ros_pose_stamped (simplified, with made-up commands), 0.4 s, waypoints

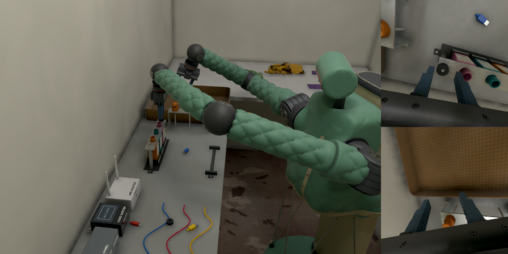R 519 -652 199, 26 -23 -94, -91 25 -32, 56. L 670 -460 153, 1 0 -100, 34 94 0, 40. Camera 916 1032 948, -22 -84 -50, -97 25 0
right_pose: {position: {x: 0.5194, y: -0.6517, z: 0.1988}, orientation: {x: -0.586, y: 0.790, z: -0.176, w: 0.037}}
right_gripper: {position: 0.0558}
left_pose: {position: {x: 0.6704, y: -0.4601, z: 0.1533}, orientation: {x: 0.171, y: 0.985, z: 0.001, w: 0.004}}
left_gripper: {position: 0.0397}

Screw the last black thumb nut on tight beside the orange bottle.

right_pose: {position: {x: 0.5660, y: -0.5879, z: 0.1832}, orientation: {x: -0.737, y: 0.675, z: -0.027, w: 0.010}}
left_pose: {position: {x: 0.6868, y: -0.3722, z: 0.1604}, orientation: {x: 0.191, y: 0.982, z: 0.001, w: 0.002}}
